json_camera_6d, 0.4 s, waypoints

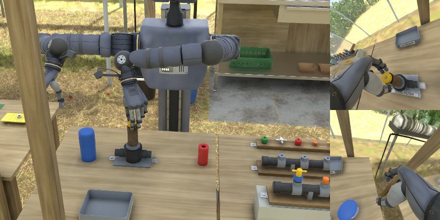R -399 -6 1477, 22 93 28, -68 36 -64, 56, tips 15 12 125, 24 82 125, 6 82 125, -10 40 66, -22 39 60. L -118 45 1496, 0 87 49, -41 -44 80, 37, tips 15 -21 124, 24 -73 125, 6 -73 125, -10 -40 64, -22 -40 57. Base. Camera 930, 0 -87 -49
{"right": {"position": [-0.399, -0.006, 1.477], "rotation": [0.700, 0.045, -0.712, -0.678, 0.355, -0.644], "gripper": 0.056, "thumb": [0.015, 0.012, 0.125], "index": [0.024, 0.082, 0.125], "middle": [0.006, 0.082, 0.125], "ring": [-0.010, 0.040, 0.066], "little": [-0.022, 0.039, 0.060]}, "left": {"position": [-0.118, 0.045, 1.496], "rotation": [-0.913, 0.198, -0.356, -0.407, -0.445, 0.798], "gripper": 0.037, "thumb": [0.015, -0.021, 0.124], "index": [0.024, -0.073, 0.125], "middle": [0.006, -0.073, 0.125], "ring": [-0.010, -0.040, 0.064], "little": [-0.022, -0.040, 0.057]}, "base": [0.000, 0.000, 0.000]}

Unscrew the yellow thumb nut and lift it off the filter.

{"right": {"position": [-0.398, -0.006, 1.477], "rotation": [0.701, 0.046, -0.712, -0.678, 0.355, -0.644], "gripper": 0.056, "thumb": [0.015, 0.011, 0.125], "index": [0.024, 0.083, 0.125], "middle": [0.006, 0.082, 0.125], "ring": [-0.010, 0.040, 0.066], "little": [-0.021, 0.039, 0.059]}, "left": {"position": [-0.118, 0.046, 1.496], "rotation": [-0.969, -0.121, 0.217, 0.249, -0.472, 0.846], "gripper": 0.037, "thumb": [0.015, -0.020, 0.124], "index": [0.024, -0.074, 0.125], "middle": [0.006, -0.074, 0.126], "ring": [-0.010, -0.040, 0.066], "little": [-0.022, -0.039, 0.059]}, "base": [0.000, 0.000, 0.000]}
